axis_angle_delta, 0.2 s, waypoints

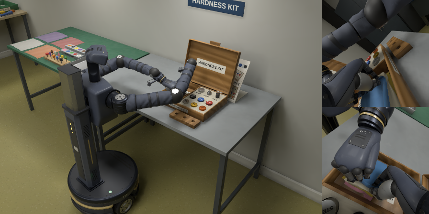R 544 -308 52, -19 -38 -91, -6 92 -38, 0, tips 17 37 125, 17 52 126, 7 45 62, -10 43 56, -22 42 51. L 470 -312 54, 23 -35 -91, -6 92 -38, 0, tips 15 -39 125, 16 -53 126, 7 -45 63, -10 -43 56, -22 -42 51. Base. Camera -859 -1468 1123, 60 59 -55, 69 -72 -1

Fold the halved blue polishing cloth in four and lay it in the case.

right position: 0.0 0.0 0.1; rotation: 0.95 -0.08 0.30 0.9; gripper: 1.0; thumb: -0.2 -0.8 -0.1; index: -0.1 1.5 0.0; middle: 0.0 -0.2 0.9; ring: 0.0 -0.3 0.8; little: 0.1 -0.2 0.7
left position: 0.0 0.0 0.0; gripper: 0.9; thumb: 0.0 1.1 -0.1; index: -0.1 -1.2 -0.1; middle: 0.0 0.1 1.1; ring: 0.0 0.3 0.9; little: 0.0 0.2 0.6
base: 0.0 0.0 0.0
